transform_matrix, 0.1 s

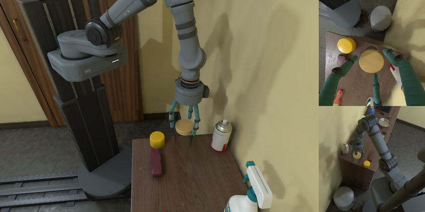R 515 179 113, 0 0 -100, -34 94 0, 93. Base. Camera 858 -287 667, -57 53 -62, 69 73 -1
matrix: -0.940 -0.341 -0.003 0.515 -0.341 0.940 0.001 0.179 0.003 0.002 -1.000 0.113; gripper: 0.093
base: 0.000 0.000 0.000

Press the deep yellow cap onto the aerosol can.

matrix: -0.940 -0.341 -0.003 0.514 -0.341 0.940 0.001 0.178 0.003 0.002 -1.000 0.115
